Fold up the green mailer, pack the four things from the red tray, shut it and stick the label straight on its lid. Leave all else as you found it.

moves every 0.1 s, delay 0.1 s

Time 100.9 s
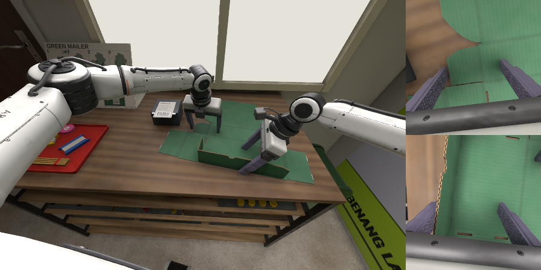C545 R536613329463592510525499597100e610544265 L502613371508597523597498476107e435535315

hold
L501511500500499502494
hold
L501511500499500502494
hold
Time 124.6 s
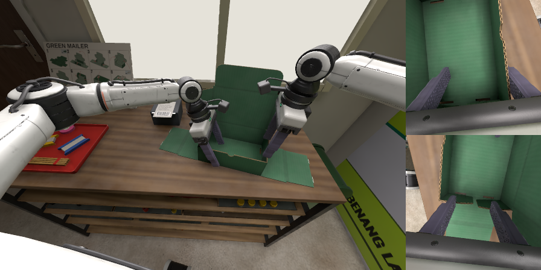C545 R553595329493600503529499596069e605531270 L515612335537593491475500403096e422543312

R500510499 L499493499
R500510500 L497473498
L498457498e499480501
R501510500 L497457498498498500460e496478500
L496465500499493501460e493480498
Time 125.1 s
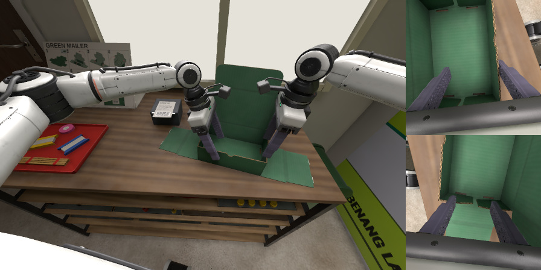C545 R552595329493600503529499596069e605531270 L513598334536593489477498403093e420537312

L494473502499485502460e491483497
L492483505498472502500e489484496
L489491508499460502500
L487496510499455503470
L486498510499455503500
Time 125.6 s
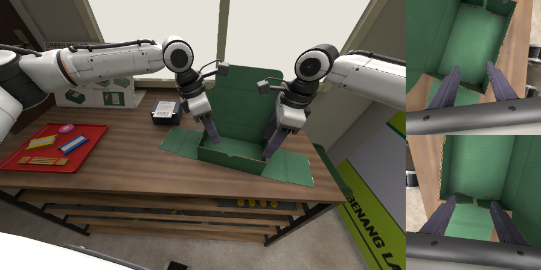C545 R552595329493600503529499596069e605531270 L508588337533594509534497406040e414528310

L486499510499455503500
L485500509499454503500e506485500
L484500508499454503500e513486502
L485499507499458503500e516489503
L491500505499474502500e511493502
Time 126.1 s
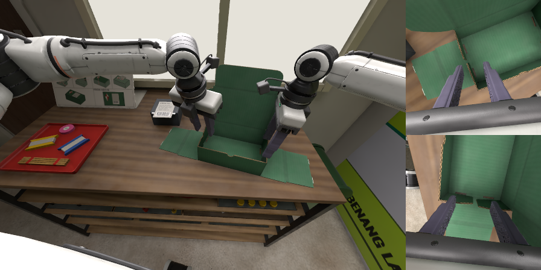C545 R552595329493600503529499596069e605531270 L500588341511596527593500463040e418521310

L497501502499490500500
hold
L501501501
L501503502
L502513505
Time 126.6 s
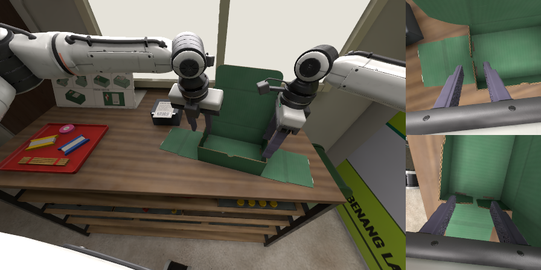C545 R552595329493600503529499596069e605531270 L499588342509596528596500472040e419521310

L503525509500501501500
L504530511
L504530511
L503530511
L503528510e504511502
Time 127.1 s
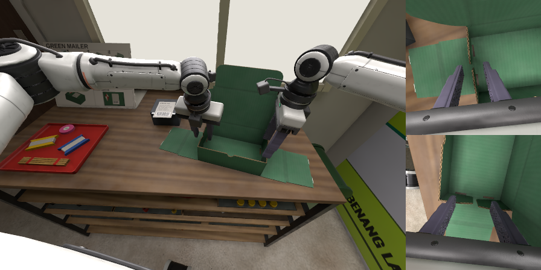C545 R552595329493600503529499596069e605531270 L500603347508596527596501471040e423529312

L503517506
L501506503
hold
L500501501500500500460
hold
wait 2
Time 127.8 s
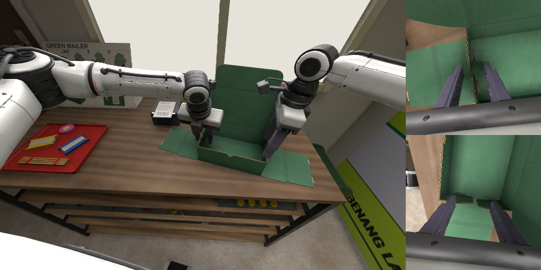C545 R552595329493600503529499596069e605531270 L501607348508596528596500471040e424530312

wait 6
L500502501
L500502502
hold
hold
R504493498
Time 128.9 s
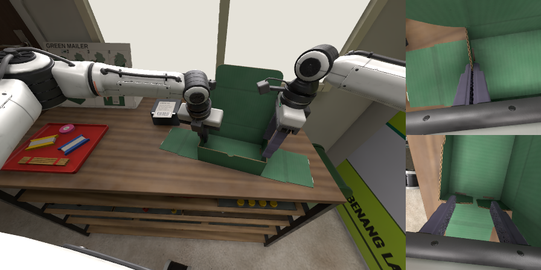C545 R552595329493600503529499596069e605531270 L501607348508596528596500471002e424530313

R508477496499501501460
R513469495498506504460
R519475492495512507460e514492487
R529487490492523512500e523499478 L500502500500500500500
R535495488489531517460
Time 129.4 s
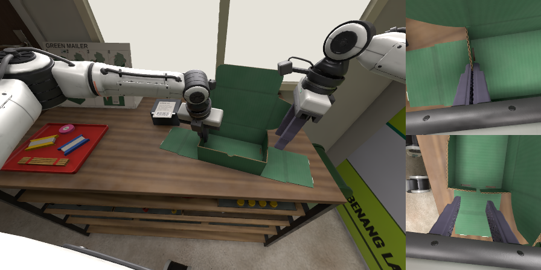C545 R561584325483598498547510588030e612527263 L501607348508596528596500471002e424530312

R538500488488535519470
R539501489487535519500
R540501489487535519500 L499502500499500497500
R540501490488535519500 L499502500498500495500
R540500491488535519500e520508463 L498502500498500494500
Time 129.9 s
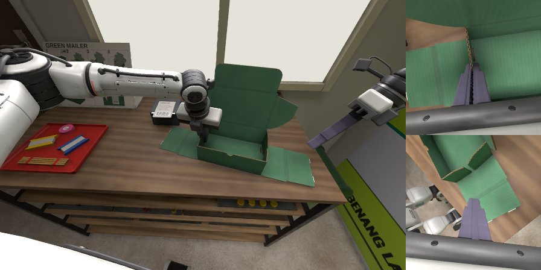C545 R583584319447585501579550536000e626536244 L501607349512596526596496471002e421531312

R540501492488535519500 L498502500498500494500
R536504494488534519500 L498503500498500494500
R529509496489531517500 L499503500498500494500
R515518499493519510500 L499503500498500494500
R501527501498507503500 L499503500498500495500
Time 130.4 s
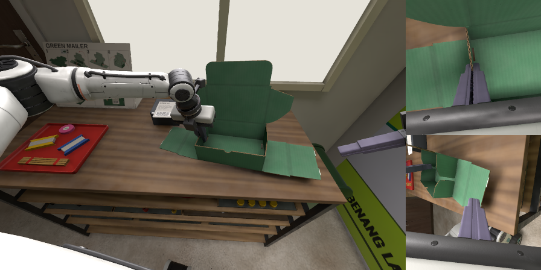C545 R600588316429567522564574481000e632541228 L500607349522595523595485471003e414533310

R490532504 L499503500499500497500
R484532505
R479527507
R478520507
R482509506
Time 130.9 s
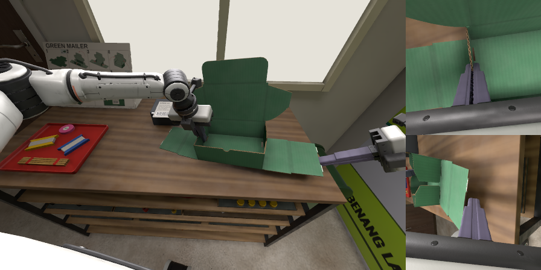C545 R591603319429567522564574480000e631546230 L500607349524594523594482471003e413534309

R487498504e500495504
R492494503500500500500e500495502 L501504499500500501500
R494494502e500497501 L501503499501500503500
R494494502 L501503499502500505500
R493492503 L501503499502500505500
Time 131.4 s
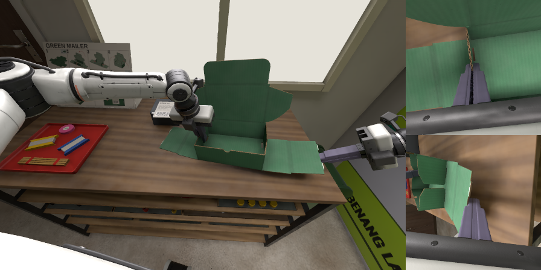C545 R586601320429567522564574480000e631544231 L500607349520595524595487471003e415533310

R491491503 L502503499502500506500
R489492503 L502503499502500506500
R487492504 L502504499502500506500
R486491505500500500525 L501504499502500506500
R486493504500500501500 L501505499501500504500
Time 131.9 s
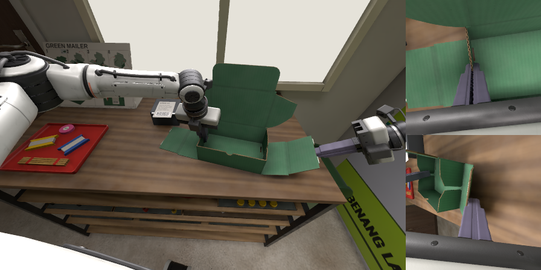C545 R580596322429567522564574480000e631543232 L501607349510596527596498471002e422531312

R488497504500500502540 L500507499
R490504503500500502540
R490509504500500501540
R487507505500499500540
R484502506500500500530
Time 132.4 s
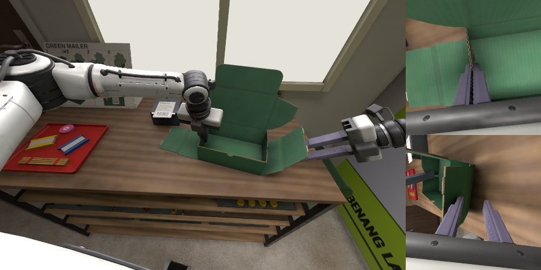C545 R574597324428565522563576481060e630545235 L501607349509596528596500471002e423531312

R486501505500500500500
R490502503
hold
hold
hold
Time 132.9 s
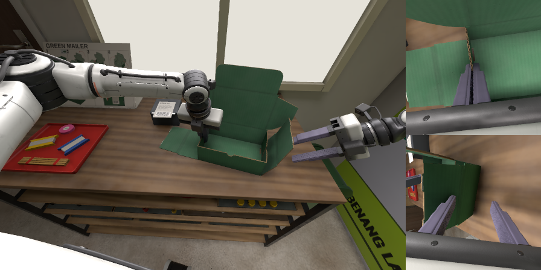C545 R569597325428565522562576481070e629545237 L501607349509596528596500471002e423531312

R491499504500500501497
R482496508500500501494
R478495509
R479495508e496496510
R479496508500500499500e496493510
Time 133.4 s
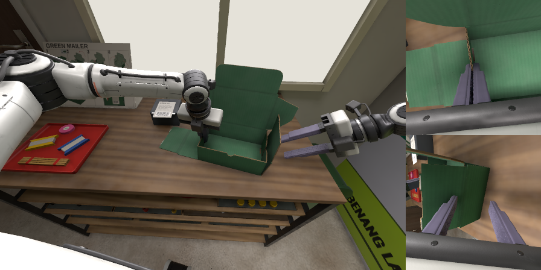C545 R561595328427565522562576481064e627545241 L501607349509596528596499471002e423531312

R479496508499500497496e494494514
R479496507499500496500e493495515 L500507500500500501500
R478497507499500495500e492494516
R479500506497500491500e490487519
R483503505495500487500 L500507499
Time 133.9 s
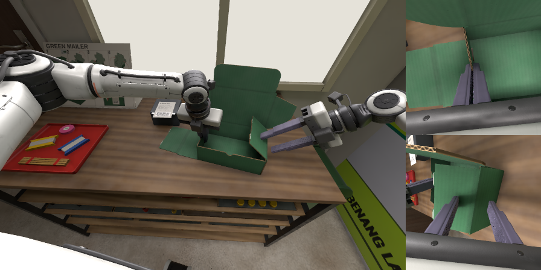C545 R551594332434572521569569478059e623540249 L501607349508596528596500471003e423531312

R489505503495499484500
R495507502495500482496
R498509502496501481500
R498511501499502481492
R499513500502503482500
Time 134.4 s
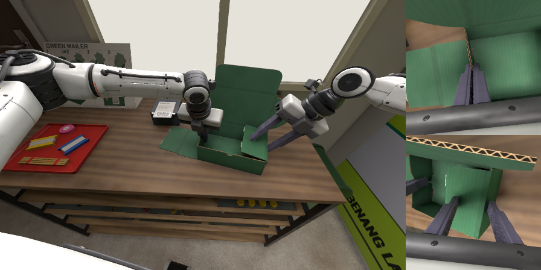C545 R548597333462591516587541474056e615530260 L501607349508596528596500471003e423531312

R498513499504504483490e488482510
R498515498506503483500
R496517497508503484491
R497519496509503485500
R497521495510502486500
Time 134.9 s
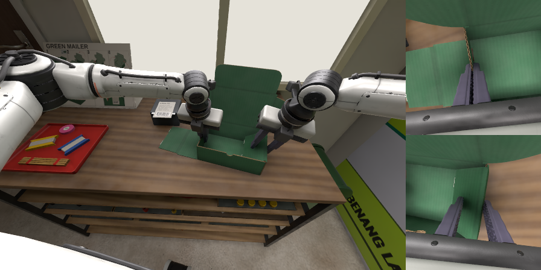C545 R549602332496595530595513471040e608521265 L501607349508596528596500471003e423531313

R499523495510501486500
R500522496509500487497
R501516497505500493500
R501508498502500498490
R504504498500500500483
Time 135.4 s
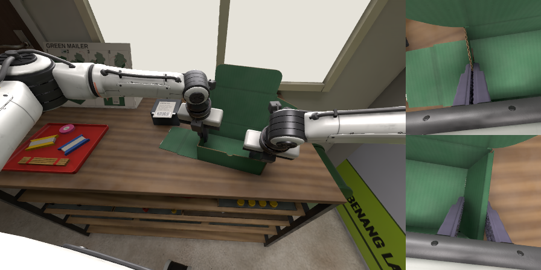C545 R550609330514589543596499470030e603521270 L501607349508596528596500471003e423531312

R505502498499500501490
R506502498499500500490
R507502498499500499490
R506502498498500499490
R506502498498500498490
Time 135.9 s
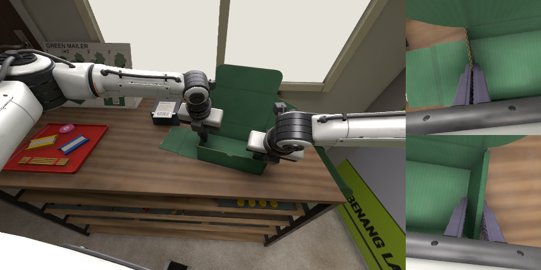C545 R551609329512589544596502470024e605522268 L501607349509596528596500471003e423531312

R504502499499500498490
R503502500499500498490
R503502500499500499490
R502502500499499499491e497496501
R502502500499499499492e497497501
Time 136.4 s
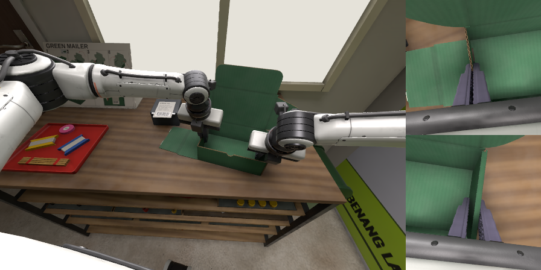C545 R552609329512589543595502470016e605521267 L501607349509596528596500471003e423531312

R501503500499500498492
hold
hold
hold
R499502501500499500496
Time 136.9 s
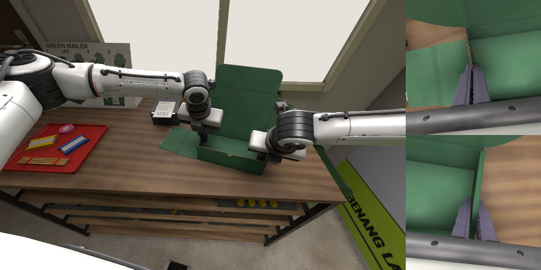C545 R552608329514589543595500470011e605520268 L501607349509596528596500471003e423531312

R499502501500499500504
L500507500499500500533
hold
hold
hold
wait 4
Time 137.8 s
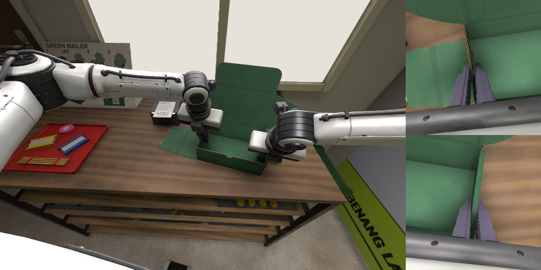C545 R552608328513589543596500471009e605520267 L501609348508596527596500471032e423531312

L500496499
L498481494e495488498
L497464490e492478496
L498457488
L502460489500500500465
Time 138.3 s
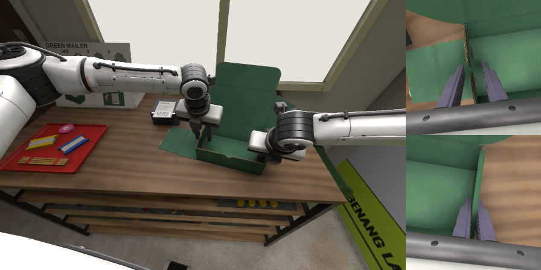C545 R552608329513589543596500471009e605520267 L500598345509596528596500471036e421524311

L512467492497501498500
L523474493494502495500
L537482496491502492500
L547489498488502489500
L552495499487502488500e531509506
